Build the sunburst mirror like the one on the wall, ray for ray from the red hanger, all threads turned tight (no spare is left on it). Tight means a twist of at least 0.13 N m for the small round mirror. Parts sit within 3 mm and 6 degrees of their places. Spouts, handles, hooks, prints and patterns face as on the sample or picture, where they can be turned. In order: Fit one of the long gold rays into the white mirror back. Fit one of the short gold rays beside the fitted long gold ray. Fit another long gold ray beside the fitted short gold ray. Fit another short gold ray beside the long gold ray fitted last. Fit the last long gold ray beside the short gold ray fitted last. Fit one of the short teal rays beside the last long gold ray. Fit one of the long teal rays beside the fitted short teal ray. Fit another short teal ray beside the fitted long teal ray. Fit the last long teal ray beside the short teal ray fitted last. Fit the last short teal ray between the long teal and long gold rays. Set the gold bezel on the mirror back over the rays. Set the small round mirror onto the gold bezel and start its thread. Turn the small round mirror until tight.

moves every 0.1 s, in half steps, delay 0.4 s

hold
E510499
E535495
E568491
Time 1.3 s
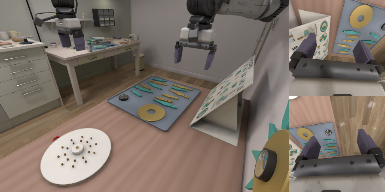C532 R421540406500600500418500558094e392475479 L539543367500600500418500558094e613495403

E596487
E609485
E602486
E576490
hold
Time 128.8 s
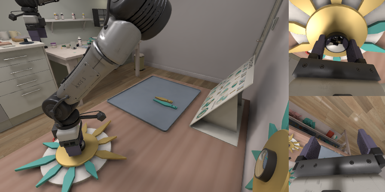C532 R353540456500600500476500597094e379475531 L440608332500600500524500403055e495502334

L497506504500524500500e441460480
L497506506500522500500e434460485
L499506506500522500500e429462490
L499506506500520500500e423464497
L499506506500520500500e418466504
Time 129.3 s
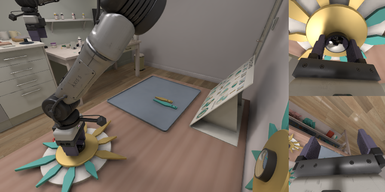C532 R353540456500600500476500597094e379475531 L440608332500600500499500400055e490498332

L499506506500522500500e412470513
L500504502500520500500e413474520
L500502500500512500500e442484516
L500500500500506500500
hold
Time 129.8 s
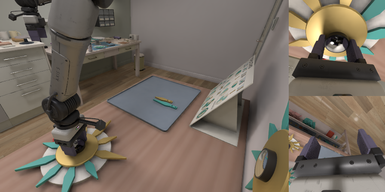C532 R353540456500600500476500597094e379475531 L440608332500600500479500402055e472487329

hold
L500502500500502500500
L500504502e487502506
hold
hold
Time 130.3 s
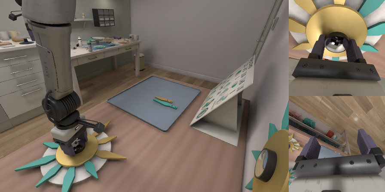C532 R353540456500600500476500597094e379475531 L440608332500600500469500405055e460483332

hold
L500500502
hold
hold
hold
hold
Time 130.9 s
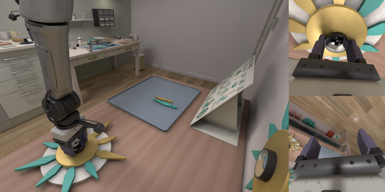C532 R353540456500600500476500597094e379475531 L440608332500600500469500405055e458482332

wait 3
L500500500500500500511
L500502500
Le506504499
L500504500
L502502500498498500500
L500500502500484500500e519506493
L500500500500464500500e543512485
L505500497500438500500e560518484
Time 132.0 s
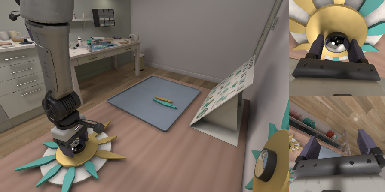C532 R353540456500600500476500597094e379475531 L440608332500600500469500405066e459483332

L500500500500416500500e553518489
L500500498500398500500
L498500500500388502500
L500500500500384500500
L500500500500384500500
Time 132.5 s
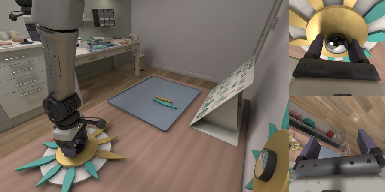C532 R353540456500600500476500597094e379475531 L440609333500600500495500400066e467485330

L500500500500384500500e512504500
L500500500500386500500
L500500500500384502500
L502502500500384502500
L500500500500384500500e510506500
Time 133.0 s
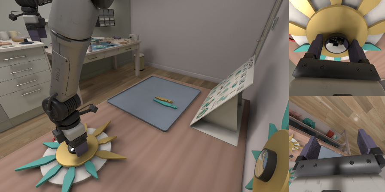C532 R353540456500600500476500597094e379475531 L440608332500600500584500446066e474488329

L498500500500384500500
L500500500502384500500
L502500500502384500500
L500500500500384500500e510506502
L500500502500386500500
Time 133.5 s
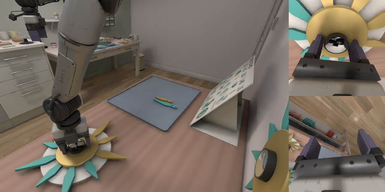C532 R353540456500600500476500597094e379475531 L440609332500600499587500550066e478490329

L500500502500386500500
L500500500500384500500
L500500500500384500500e510506502
L500500500500384500500
L500500500500384500500
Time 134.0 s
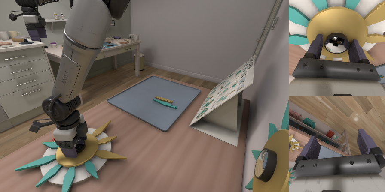C532 R353540456500600500476500597094e379475531 L440608332500600500495500600066e482492329

L500500500500384500500
L500500500500384502500e510504502
L500500500500384502500
L500500500500384500500
L500502500500386500500
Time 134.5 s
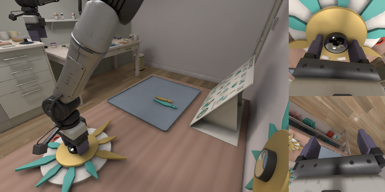C532 R353540456500600500476500597094e379475531 L440608332500600500409500541066e485494330

L500500500500384500500
L500500500500392500500e510506504
L500500500500426500500
L498500500500460502500
L497500504500476502500e522518512
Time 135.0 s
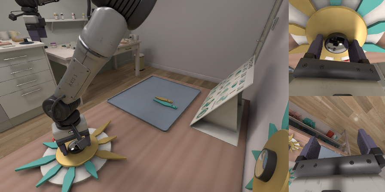C532 R353540456500600500476500597094e379475531 L440609332500600500422500437066e489497331

L499500504500478500500e542540526
L502502502500476500500e550550537
L502502498500476500500e547552543
L498500498500476500500e541552548
L496498497500476500500e536554553
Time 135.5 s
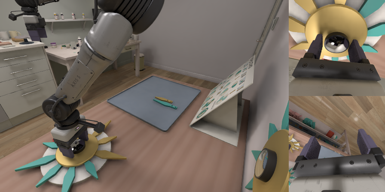C532 R353540456500600500476500597094e379475531 L439608332499600500473499404066e492500333

L498498500500468502500e533564571
L498500498500462502460e526570588
L502502498498470500460e512552569
L502500498498488500460
hold
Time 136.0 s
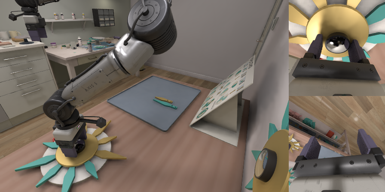C532 R353540456500600500476500597094e379475531 L440608333500600500496500400066e504514345

L496498497500500500500
L498500502500500500460
L498500502500500500490
L498500502500500500490
L498500502500500500490
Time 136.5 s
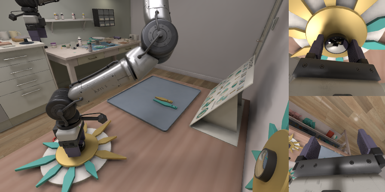C532 R353540456500600500476500597094e379475531 L440608332500600500516500401057e508524358

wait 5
L498506502500516500500e495510515
L498512502500536500500e492518525
L498512502500560500500e492510513
L498512502500582500500
L498512502500598500500
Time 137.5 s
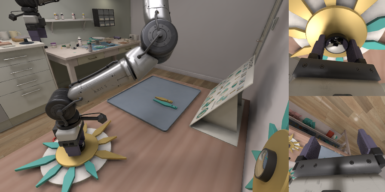C532 R353540456500600500476500597094e379475531 L440608332500600500514500401055e508524358

L498512502500606500500
L497512504500608500500
L497512504500610500500
L497512504500610500500e485476467
L497512504500608500500e483476469
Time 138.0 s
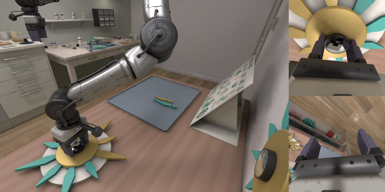C532 R353540456500600500476500597094e379475531 L440608332500600500447500415055e508523357

L499512504500608500500
L499512504500610500500
L499512504500610500500
L499512504500610500500
L501512504500610500500
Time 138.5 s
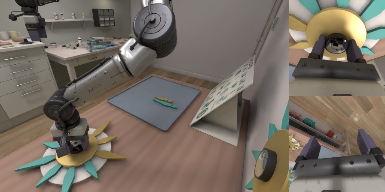C532 R353540456500600500476500597094e379475531 L440608332500600500400500501055e506516347

L501512504498610500500
L502512502498610500500
L502514502500608500500
L502514502498608500500
L502514502498610500500
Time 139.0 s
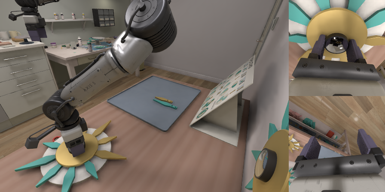C532 R353540456500600500476500597094e379475531 L440609332500600500449500586055e502510341

L502512500500610500500
L502512500500610500500
L502512500498610500500
L502512500500610500500
L500512500500610500500
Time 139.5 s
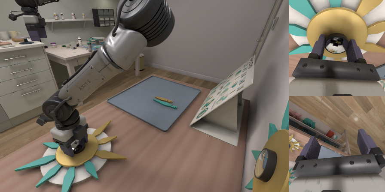C532 R353540456500600500476500597094e379475531 L440609332500600500547500588055e499506337

L500512500500610502500
L500512500500608502500e479492494
L500512500500608502500
L498512500500610502500
L498512500500610502500
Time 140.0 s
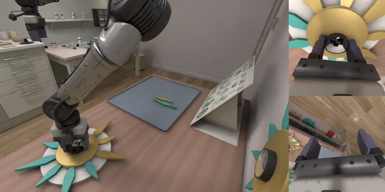C532 R353540456500600500476500597094e379475531 L440609332500600500600500505055e495503335

L498512500500606502500e478494496
L498510500500602500500
L498510500500588500500
L498508502500568500500
L498508502500540500500
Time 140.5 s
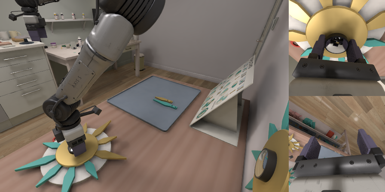C532 R353540456500600500476500597094e379475531 L440609332500600500557500418055e491499332

hold
hold
L498504502500502500511
L498502502500498500500
L498500502500484502500
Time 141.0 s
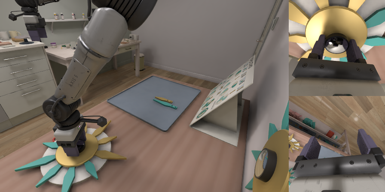C532 R353540456500600500476500597094e379475531 L440609332500600500500500400055e489497331

L498498502500466500500
L500498500500440500500
L500500500500418500500
L502500500500402500500
L500500500500390500500
L500500500500384500500
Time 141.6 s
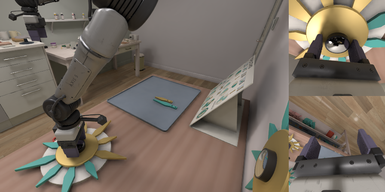C532 R353540456500600500476500597094e379475531 L440609332500600500512500401066e489497331

L500502500500384500500
L500500498500384500500
L500500498500384500500
L500500500500384500500
L500502502500384500500
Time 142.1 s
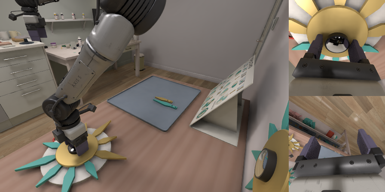C532 R353540456500600500476500597094e379475531 L440608332500600500587500451066e492499332

L500502502500384500500e509510508
L500500500500384500500
L498498498500384500500
L500500500500384500500
L502502500500384500500
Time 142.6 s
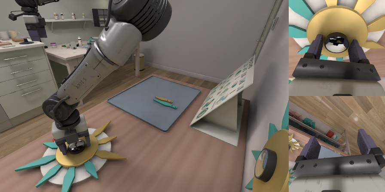C532 R353540456500600500476500597094e379475531 L440608332500600500583500556066e496503335

L500502500500384500500
L500500500500384500500
L500500502500384500500
L500500500500384500500
L500500500500386500500
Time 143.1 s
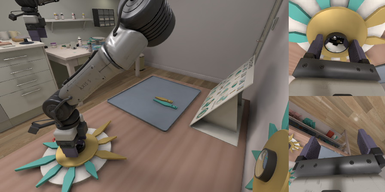C532 R353540456500600500476500597094e379475531 L440608332500600500488500599066e500506338

L500500500500386500500e511518518
L500502500500384500500
L500500500500384500500
L500500502500384500500
L500500500498384500500
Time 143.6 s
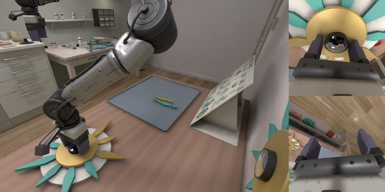C532 R353540456500600500476500597094e379475531 L440608332500600500406500534066e504512343

L500502500498386500500e507524532
L500500500500392500500
L500500500500402500500
L500502500500422500500
L500500500500442500460e499526538
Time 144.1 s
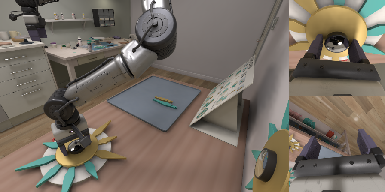C532 R353540456500600500476500597094e379475531 L440608332500600500427500431066e507519350

L500498500500468500460
L500502502500490500460
hold
L500500502500500500460
L500500502500500500490
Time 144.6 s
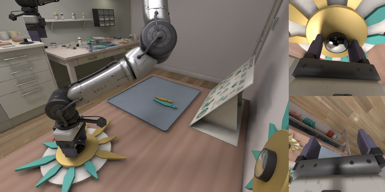C532 R353540456500600500476500597094e379475531 L440608332500600500501500400066e507525360

L500500502500500500490
L500500502500500500490
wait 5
L500506502500518500500
L498510502500538500500
L500512502500560500500
L500512502500576500500
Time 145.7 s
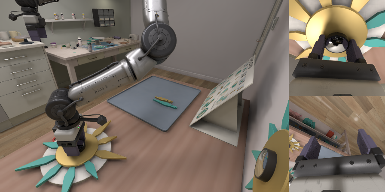C532 R353540456500600500476500597094e379475531 L440608332500600500507500400055e507526361

L500512502500568500500
L500512502500548500500
L500512502500538500500
L500512502500536500500
L500512502500536500500
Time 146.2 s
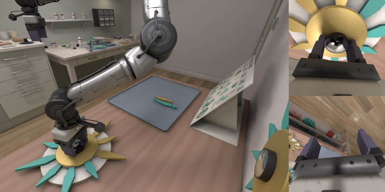C532 R353540456500600500476500597094e379475531 L440608332500600500465500406055e507523357

L500512502500542500500
L500512502500566500500e492486478
L500512502500588500500e488480474
L500512502500594500500e488482478
L500512502500590500500e487484482
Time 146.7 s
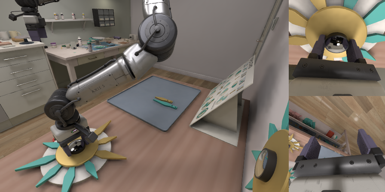C532 R353540456500600500476500597094e379475531 L440608332500600500432500426055e507521353

L500512502500584500500e487486483
L500512502500580500500
L500512502500580500500
L500512502500580500500
L500512502500580500500
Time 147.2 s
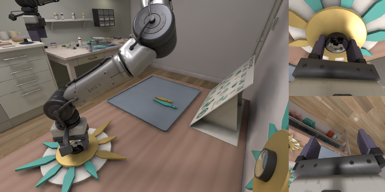C532 R353540456500600500476500597094e379475531 L440609332500600500400500492055e505515347

L500512502500580500500
L500512502500580500500
L500512502500580500500
L500512502500580500500
L500512502500576500500
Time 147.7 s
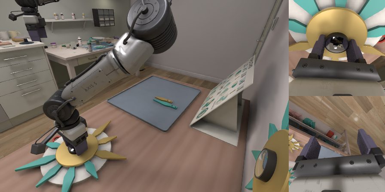C532 R353540456500600500476500597094e379475531 L440609332500600500422500562055e503511342

L500512502500558500500
L500512502500540500500
L500512502500530500500
L500512502500526500500
L500512502500526500500
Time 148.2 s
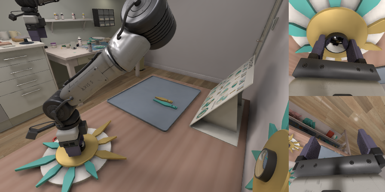C532 R353540456500600500476500597094e379475531 L440609332500600500484500599055e500508339

L500512502500528500500
L500512502500528500500
L500512500500526500500
L500512500500526500500
L500512500500526500500
